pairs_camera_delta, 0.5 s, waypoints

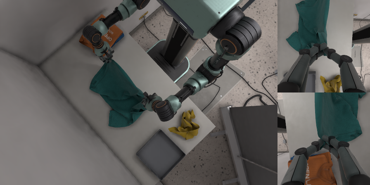R -178 -203 1178, 23 35 91, -74 67 -8, 0, tips 0 -9 146, 12 3 148, -12 3 146. L 47 34 1069, -28 -20 94, 74 -67 8, 0, tips 0 7 145, 12 0 146, -12 -6 147. Base. Camera 1322, 0 -10 -99

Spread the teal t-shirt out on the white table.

R: position x=+26 y=-19 z=+34 rotation rx=-1.5 ry=-3.1 rz=+0.5 grip=+1 thumb thumb_x=+0 thumb_y=+16 thumb_z=-8 index index_x=+0 index_y=-14 index_z=-7 middle middle_x=+0 middle_y=-9 middle_z=-4 | L: position x=+26 y=-22 z=+35 rotation rx=-2.6 ry=-0.7 rz=-0.4 thumb thumb_x=+0 thumb_y=-14 thumb_z=-7 index index_x=+0 index_y=+9 index_z=-5 middle middle_x=+0 middle_y=+12 middle_z=-5 | base forward=+0 left=+0 turn_left=+0.0
